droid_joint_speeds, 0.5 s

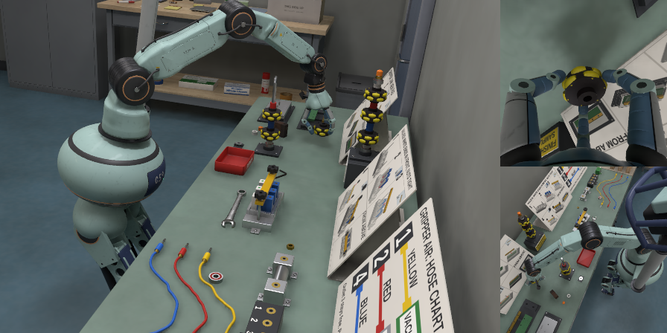R joints -38 48 68 -14 44 28, 545 409 68, 25 8 -97, 92 30 26, 63, tips 0 -39 146, 34 20 146, -34 19 146. Torso joints 280. Base. Camera 634 -1489 755, -16 89 -42, 97 21 8

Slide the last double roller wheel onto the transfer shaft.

[0.00, -0.35, 0.31, 0.07, -0.06, -0.18, 0.67, 0.000, 0.031, -0.016, -0.037, -0.021, -0.027, 0.036, -0.022, -0.029, 0.000, 0.000, 0.000, 0.000]
